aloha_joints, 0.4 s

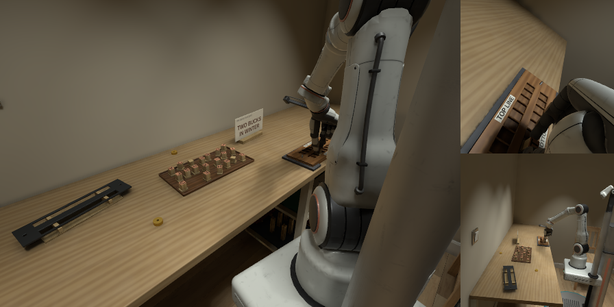R joints 40 5 121 -59 39 69, 427 -413 848, 0 -3 -100, 14 -99 3, 3, tips 22 49 176, 23 83 178, 9 64 89, -15 61 80, -31 59 72. Torso joints 376. Base. Camera -101 355 1264, 75 -48 -46, -54 -84 -2
[0.704, 0.095, 2.104, -1.031, 0.674, 1.205, 0.02, 0.022, 0.049, 0.176, 0.023, 0.083, 0.178, 0.009, 0.064, 0.089, -0.015, 0.061, 0.080, -0.031, 0.059, 0.072, 0.376, 0.000, 0.000, 0.000]

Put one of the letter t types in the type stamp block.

[0.705, 0.095, 2.106, -1.034, 0.672, 1.208, 0.04, 0.022, 0.048, 0.176, 0.022, 0.086, 0.178, 0.009, 0.064, 0.089, -0.015, 0.061, 0.079, -0.030, 0.060, 0.072, 0.376, 0.000, 0.000, 0.000]
